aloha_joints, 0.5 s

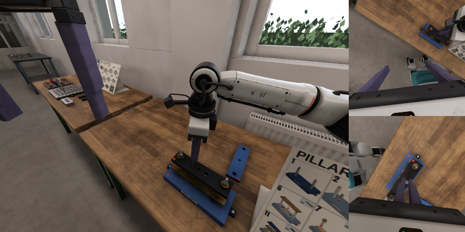R joints 96 25 -83 97 -83 99 -4, 445 -77 184, 0 0 -100, 97 -24 0, 12. L joints 158 36 -115 98 144 -104 56, 328 178 429, 0 0 -100, 0 -100 0, 128. Torso joints 398. Base. Camera 159 -2 527, 84 -2 -55, -2 -100 0
[2.752, 0.633, -2.001, 1.703, 2.510, -1.810, 0.976, 1.00, 1.676, 0.434, -1.453, 1.688, -1.455, 1.721, -0.063, 0.10, 0.398, 0.000, 0.000, 0.000]

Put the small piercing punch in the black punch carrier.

[2.753, 0.634, -2.001, 1.704, 2.511, -1.810, 0.977, 1.00, 1.614, 0.444, -1.492, 1.713, -1.518, 1.663, -0.058, 0.00, 0.398, 0.000, 0.000, 0.000]
